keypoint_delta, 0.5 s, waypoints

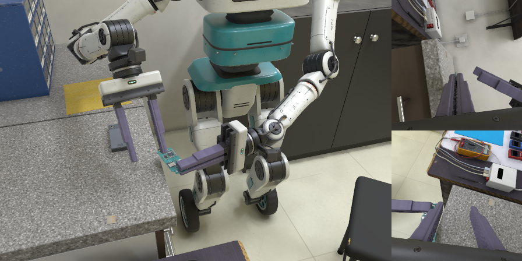R -106 483 582, 24 82 -52, -91 0 -42, 56. L -33 545 601, -86 0 -50, 0 -100 0, 3. Camera 581, 0 59 81, 100 1 0

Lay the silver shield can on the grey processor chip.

R447517429479499476469498503 L500500500501504500501495500
